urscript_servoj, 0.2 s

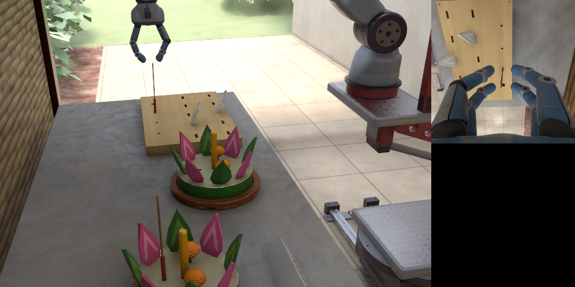R joints 4 45 61 9 74 -6, 991 -6 1032, 1 15 -99, 100 0 1, 28, tips 18 -22 146, 18 22 146, -18 22 147, -18 -22 146. Torso joints 392. Base. Camera 1037 1342 1379, -15 -89 -43, -98 18 -2
servoj([0.0644, 0.7851, 1.0602, 0.1618, 1.2992, -0.1044])
rq_move(198)
set_thumb([0.018, -0.022, 0.146])
set_index([0.018, 0.022, 0.146])
set_middle([-0.018, 0.022, 0.147])
set_ring([-0.018, -0.022, 0.146])
set_torso([0.392])
set_base([0.000, 0.000, 0.0000])

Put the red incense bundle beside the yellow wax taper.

servoj([0.0680, 0.7832, 1.0750, 0.1671, 1.2833, -0.0856])
rq_move(207)
set_thumb([0.018, -0.019, 0.146])
set_index([0.018, 0.018, 0.145])
set_middle([-0.018, 0.017, 0.146])
set_ring([-0.018, -0.018, 0.145])
set_base([0.000, 0.000, -0.0001])
